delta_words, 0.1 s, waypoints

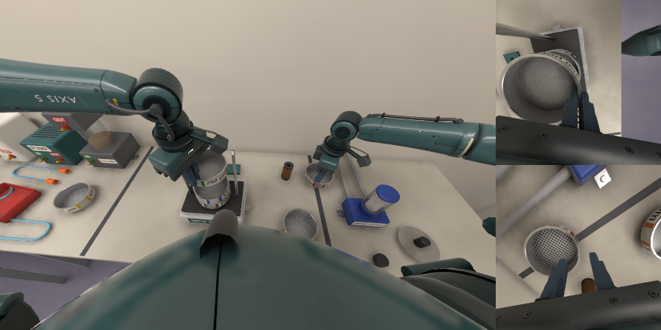R 253 469 351, 0 100 1, -44 1 -90, 36. L -131 330 232, -1 100 -1, -45 -1 -89, 4. Base. Head -7 50. Camera 551, 0 77 64, 100 0 0

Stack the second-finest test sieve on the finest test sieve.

R right 1 away 1 tipaway 0 L left 1 down 30 near 2 tipaway 0 close 4 B500500500 E500500
